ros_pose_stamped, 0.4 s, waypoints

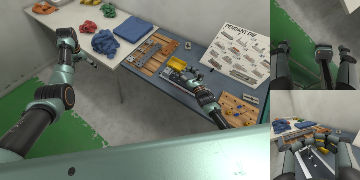R 563 -393 155, 99 11 -3, 11 -99 1, 0, tips 0 -10 129, 12 7 130, -12 7 130. L 657 237 146, 0 0 -100, 0 -100 0, 126, tips 0 75 145, 12 -74 147, -12 -74 147. Base. Camera 120 -10 736, 50 -7 -87, -14 -99 0
right_pose: {position: {x: 0.5631, y: -0.3931, z: 0.1545}, orientation: {x: -0.716, y: -0.041, z: -0.696, w: 0.034}}
right_gripper: {position: 0.0001}
right_thumb: {thumb_x: 0.0000, thumb_y: -0.0100, thumb_z: 0.1288}
right_index: {index_x: 0.0115, index_y: 0.0073, index_z: 0.1298}
right_middle: {middle_x: -0.0115, middle_y: 0.0072, middle_z: 0.1301}
left_pose: {position: {x: 0.6568, y: 0.2369, z: 0.1464}, orientation: {x: -1.000, y: 0.000, z: 0.001, w: 0.001}}
left_gripper: {position: 0.1261}
left_thumb: {thumb_x: 0.0000, thumb_y: 0.0751, thumb_z: 0.1454}
left_index: {index_x: 0.0115, index_y: -0.0741, index_z: 0.1465}
left_middle: {middle_x: -0.0115, middle_y: -0.0741, middle_z: 0.1465}
base: {forward: 0.0000, left: 0.0000, turn_left: 0.000}

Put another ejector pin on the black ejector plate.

right_pose: {position: {x: 0.5632, y: -0.3910, z: 0.0838}, orientation: {x: -0.709, y: -0.041, z: -0.702, w: 0.041}}
right_gripper: {position: 0.0000}
right_thumb: {thumb_x: 0.0000, thumb_y: -0.0088, thumb_z: 0.1278}
right_index: {index_x: 0.0115, index_y: 0.0056, index_z: 0.1289}
right_middle: {middle_x: -0.0115, middle_y: 0.0065, middle_z: 0.1290}
left_pose: {position: {x: 0.6568, y: 0.2377, z: 0.1459}, orientation: {x: -1.000, y: 0.000, z: 0.001, w: 0.000}}
base: {forward: -0.0005, left: 0.0001, turn_left: 0.001}
